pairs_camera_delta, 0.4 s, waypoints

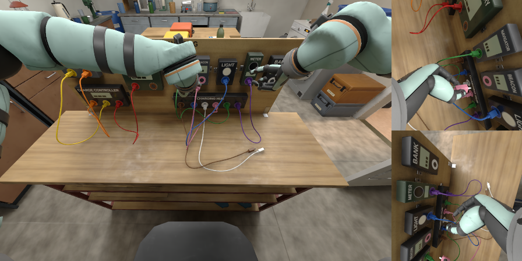R 185 -167 413, -62 -35 70, 44 59 68, 13, tips 13 22 104, 13 57 105, 5 37 62. L 5 -153 462, 59 -28 75, 62 -43 -65, 1, tips 14 -29 104, 14 -47 105, 6 -38 53. Base. Head 0 42. Camera 506, 0 -65 -76

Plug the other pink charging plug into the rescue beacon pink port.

R: position x=-80 y=-8 z=+40 rotation rx=+0.3 ry=-8.9 rz=+7.5 grip=-1 thumb thumb_x=+0 thumb_y=+1 thumb_z=+0 index index_x=+0 index_y=+0 index_z=+0 middle middle_x=+0 middle_y=+0 middle_z=+0 | L: position x=+20 y=-19 z=+29 rotation rx=-6.3 ry=-5.5 rz=-19.1 grip=-1 thumb thumb_x=+1 thumb_y=-17 thumb_z=-7 index index_x=+3 index_y=+19 index_z=-9 middle middle_x=+0 middle_y=+0 middle_z=+0 | base forward=+0 left=+0 turn_left=+0.0
